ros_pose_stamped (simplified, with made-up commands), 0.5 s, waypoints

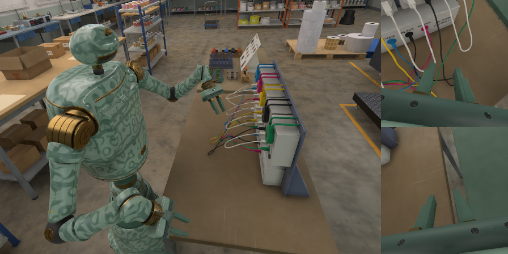R 411 -340 1006, 65 19 -73, 3 -97 -23, 32. L 489 227 1106, 48 -44 -76, -65 -76 3, 32. Base. Camera 529 -701 1674, -17 79 -58, 98 17 -5
right_pose: {position: {x: 0.4111, y: -0.3401, z: 1.0062}, orientation: {x: -0.930, y: 0.025, z: -0.349, w: 0.114}}
right_gripper: {position: 0.0318}
left_pose: {position: {x: 0.4886, y: 0.2267, z: 1.1056}, orientation: {x: 0.881, y: -0.324, z: 0.319, w: 0.132}}
left_gripper: {position: 0.0319}
base: {forward: 0.0000, left: 0.0000, turn_left: 0.000}

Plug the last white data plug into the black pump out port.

right_pose: {position: {x: 0.3720, y: -0.4014, z: 1.0212}, orientation: {x: -0.936, y: -0.002, z: -0.352, w: 0.002}}
left_pose: {position: {x: 0.4890, y: 0.2271, z: 1.1056}, orientation: {x: 0.881, y: -0.324, z: 0.319, w: 0.131}}
base: {forward: 0.0003, left: 0.0000, turn_left: 0.000}
